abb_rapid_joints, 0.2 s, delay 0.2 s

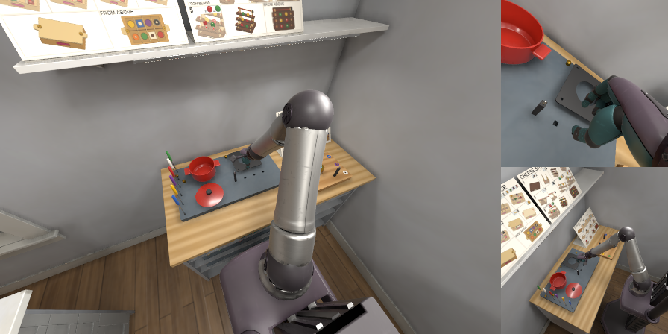R joints 30 38 19 108 20 -3 -38, 581 -92 155, 3 0 -100, 100 -2 3, 22, tips 15 21 124, 15 72 126, 7 43 74, -10 40 66, -21 39 59. Torso joints 810. Base. Camera 14 122 832, 60 -26 -76, -39 -92 0
MoveAbsJ [29.9,38.5,19.0,107.9,19.9,-2.6,-37.6], vmax, fine, tool0;
g_MoveTo 21.7;
Set_thumb [14.9,21.2,124.1];
Set_index [15.3,72.4,125.8];
Set_middle [6.5,43.5,74.3];
Set_ring [-10.3,40.1,66.0];
Set_little [-21.3,38.8,59.5];
Set_torso [809.5];
Set_base [0.0,0.0,0.0];

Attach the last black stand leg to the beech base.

MoveAbsJ [16.0,40.3,12.7,108.1,24.7,-7.1,-33.9], vmax, fine, tool0;
g_MoveTo 21.8;
Set_thumb [15.1,21.3,124.2];
Set_index [15.2,72.2,125.8];
Set_middle [5.7,43.3,74.3];
Set_ring [-10.4,40.4,65.9];
Set_little [-21.0,38.8,59.5];
Set_base [0.0,0.1,0.0];
